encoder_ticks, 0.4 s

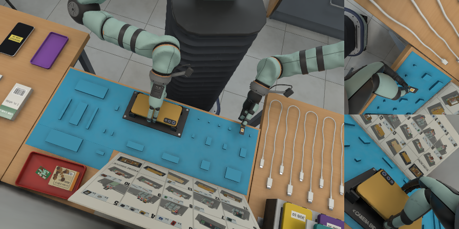R joints 12 43 -44 125 33 -109 114, 366 -222 45, 2 -1 -100, 92 -39 2, 70, tips 12 -2 105, 17 80 105, 3 81 105. L joints 69 39 -117 109 0 -61 -43, 430 65 40, 86 -51 -6, 9 4 99, 0, tips 14 -35 104, 15 -44 105, 5 -38 52. Torso joints 302. Base. Camera 647 -244 724, -36 10 -93, 7 99 8
2190,2539,1551,3471,2429,811,3341,70,12,-2,105,17,80,105,3,81,105,2836,2490,716,3285,2044,1360,1556,0,14,-35,104,15,-44,105,5,-38,52,302,0,0,2048

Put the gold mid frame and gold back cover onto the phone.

2190,2538,1549,3467,2427,814,3341,77,12,-6,104,17,84,105,3,85,105,2836,2490,717,3286,2044,1359,1556,0,16,-43,101,16,-34,101,5,-38,52,302,0,0,2048
